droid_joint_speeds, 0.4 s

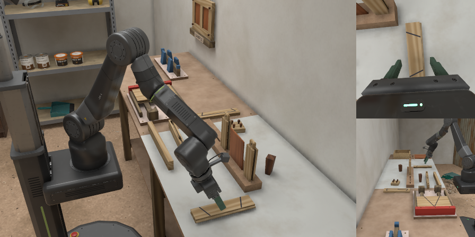R joints 51 43 81 29 44 110, 432 -437 72, 43 0 -90, -1 -100 -1, 77. Torso joints 463. Base. Camera 41 -1206 864, 28 82 -50, 95 -32 -1

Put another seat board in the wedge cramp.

[-0.02, 0.08, -0.03, 0.02, -0.05, -0.02, 0.30, 0.000, 0.000, 0.000, 0.000]
